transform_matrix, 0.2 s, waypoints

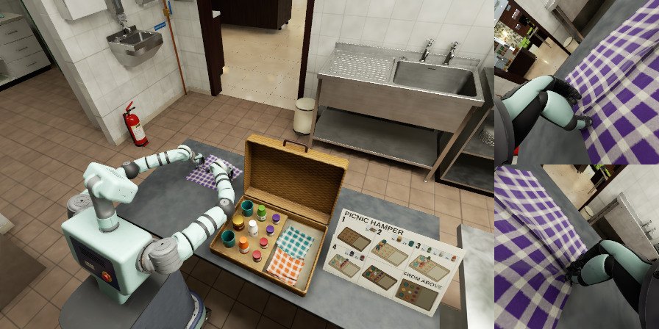R 727 -103 813, 0 0 -100, 100 0 0, 0, tips 13 31 105, 19 41 105, 4 41 106. L 739 111 817, 0 0 -100, -100 1 0, 36, tips 13 -15 105, 18 -64 105, 4 -63 105. Base. Camera -125 -732 1944, 62 36 -70, 47 -88 -5
right matrix: -0.002 1.000 0.002 0.727 1.000 0.002 -0.004 -0.103 -0.004 0.002 -1.000 0.813; gripper: 0.000; thumb: 0.013 0.031 0.105; index: 0.019 0.041 0.105; middle: 0.004 0.041 0.106
left matrix: -0.006 -1.000 -0.002 0.739 -1.000 0.006 0.000 0.111 0.000 0.002 -1.000 0.817; gripper: 0.036; thumb: 0.013 -0.015 0.105; index: 0.018 -0.064 0.105; middle: 0.004 -0.063 0.105
base: 0.000 0.000 0.000

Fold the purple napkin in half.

right matrix: -0.002 1.000 0.001 0.727 1.000 0.002 -0.004 -0.104 -0.004 0.001 -1.000 0.809; thumb: 0.015 0.055 0.095; index: 0.016 0.026 0.098; middle: 0.004 0.034 0.102
left matrix: -0.006 -1.000 -0.001 0.743 -1.000 0.006 0.001 0.109 -0.001 0.001 -1.000 0.814; index: 0.018 -0.065 0.105; middle: 0.003 -0.064 0.105
